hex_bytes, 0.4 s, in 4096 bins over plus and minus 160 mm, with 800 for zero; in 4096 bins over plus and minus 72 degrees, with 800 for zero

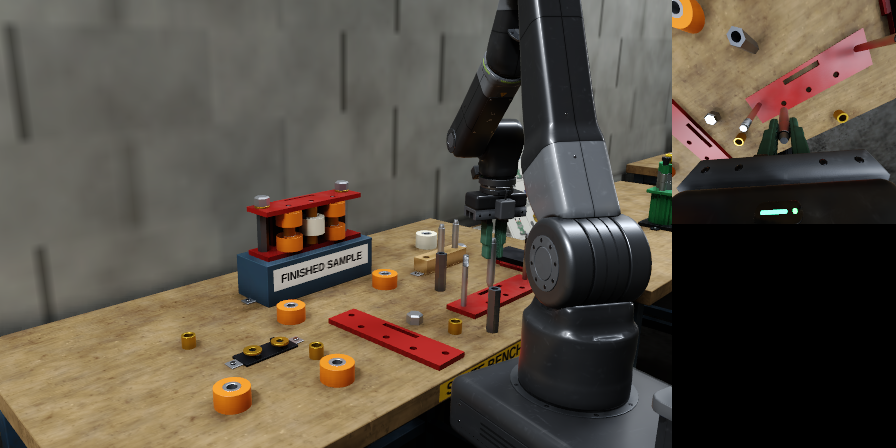R 308 384 1186, 0 100 0, 96 0 29, 15. Base. Camera 504, 0 26 96, 100 1 0

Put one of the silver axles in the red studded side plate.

80B7FA962800800800FFF800800800
